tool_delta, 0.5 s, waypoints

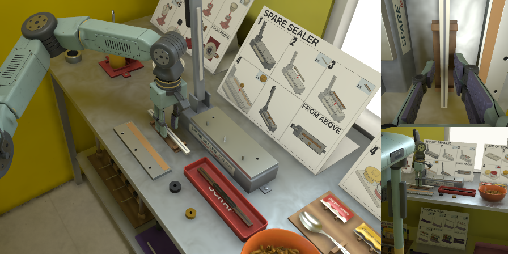R -26 754 800, 0 100 0, -82 0 -57, 30. Camera 1574, 3 69 73, 100 -5 0

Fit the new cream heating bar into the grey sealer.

R500500506500500500479
